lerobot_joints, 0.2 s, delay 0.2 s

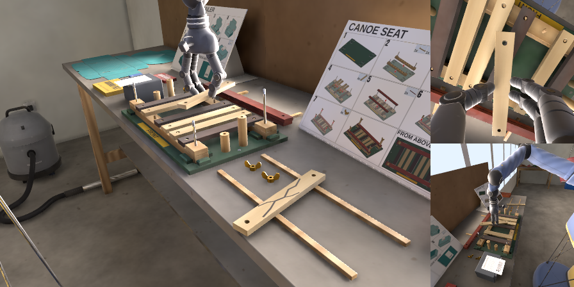R joints 113 20 -114 105 -70 17 60, 733 -18 913, 0 0 -100, -39 92 0, 28, tips 0 -26 176, 15 25 178, -15 25 178. Torso joints 593. Base. Camera 256 -957 1244, 42 80 -43, 86 -50 -8
{"j1.pos": 113.5, "j2.pos": 20.2, "j3.pos": -113.7, "j4.pos": 104.7, "j5.pos": -70.0, "j6.pos": 16.9, "j7.pos": 60.2, "grip.pos": 19, "thumb_x.pos": 0.0, "thumb_y.pos": -26.5, "thumb_z.pos": 176.3, "index_x.pos": 15.2, "index_y.pos": 24.5, "index_z.pos": 177.8, "middle_x.pos": -15.2, "middle_y.pos": 24.6, "middle_z.pos": 177.9, "t1.pos": 593.2, "forward.pos": 0.0, "left.pos": 0.0, "turn_left.pos": 0.0}

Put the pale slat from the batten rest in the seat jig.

{"j1.pos": 114.0, "j2.pos": 22.8, "j3.pos": -112.0, "j4.pos": 114.5, "j5.pos": -69.9, "j6.pos": 15.2, "j7.pos": 87.4, "grip.pos": 9, "thumb_x.pos": 0.0, "thumb_y.pos": -11.3, "thumb_z.pos": 170.9, "index_x.pos": 15.2, "index_y.pos": 13.2, "index_z.pos": 174.3, "middle_x.pos": -15.2, "middle_y.pos": 12.4, "middle_z.pos": 174.2, "t1.pos": 592.6, "forward.pos": 0.0, "left.pos": 0.0, "turn_left.pos": 0.0}
